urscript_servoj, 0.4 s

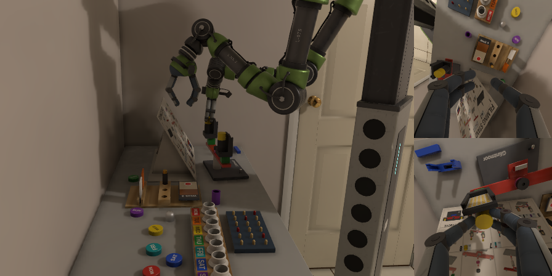R joints -30 20 78 -38 -86 -97, 584 -8 209, 8 8 -99, -62 79 1, 23, tips 0 -21 144, 12 19 146, -12 20 146. L joints 8 0 128 -28 -97 -145, 452 327 345, -1 0 -100, 57 82 -1, 26, tips 0 22 145, 12 -21 147, -12 -21 147. Torso joints 803. Base. Camera -334 1276 578, 56 -78 -28, -81 -59 2
servoj([-0.5159, 0.3425, 1.3642, -0.6611, -1.4966, -1.6998]) # right
rq_move(208) # right
set_thumb([0.000, -0.021, 0.144]) # right
set_index([0.012, 0.019, 0.146]) # right
set_middle([-0.012, 0.020, 0.146]) # right
servoj([0.1448, 0.0043, 2.2268, -0.4872, -1.6973, -2.5248]) # left
rq_move(202) # left
set_thumb([0.000, 0.022, 0.145]) # left
set_index([0.012, -0.021, 0.147]) # left
set_middle([-0.012, -0.021, 0.147]) # left
set_torso([0.803])
set_base([0.000, 0.000, 0.0000])

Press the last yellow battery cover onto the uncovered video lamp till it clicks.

servoj([-0.4628, 0.2749, 1.6275, -0.6418, -1.6119, -1.9159]) # right
rq_move(197) # right
set_thumb([0.000, -0.023, 0.144]) # right
set_index([0.012, 0.023, 0.146]) # right
set_middle([-0.012, 0.023, 0.146]) # right
servoj([0.2270, 0.0665, 1.9083, -0.4000, -1.3983, -2.5482]) # left
rq_move(222) # left
set_thumb([0.000, 0.016, 0.145]) # left
set_index([0.012, -0.015, 0.146]) # left
set_middle([-0.012, -0.016, 0.146]) # left
set_base([0.000, 0.000, -0.0003])
